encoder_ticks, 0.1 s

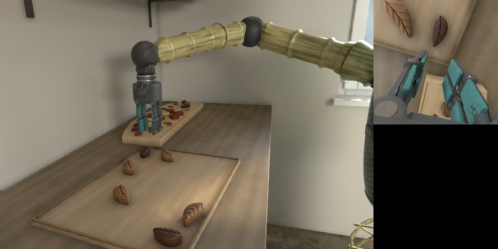R joints 109 29 71 88 107 81 -28, 820 -68 88, 0 0 -100, 99 -11 0, 37. Torso joints 478. Base. Camera 465 766 362, 25 -92 -29, -97 -26 -2
3285,2373,2850,3051,3267,2966,1728,37,478,0,0,2048

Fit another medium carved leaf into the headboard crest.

3271,2328,2854,3036,3265,2954,1729,37,478,0,0,2048
